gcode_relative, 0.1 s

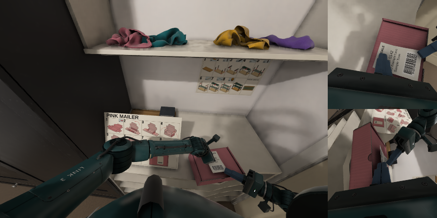R 300 -331 847, 65 73 -21, 21 9 97, 0. L 394 -284 847, 20 -60 -77, -98 -14 -14, 0. Base. Head -5 40. Camera 114 -6 1421, 76 -6 -64, -8 -100 0

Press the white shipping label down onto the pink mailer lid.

T1 G91 G1 X0.0 Y0.0 Z0.0 A0.0 B0.0 C0.0 S0.7
T2 G91 G1 X0.7 Y0.3 Z-0.6
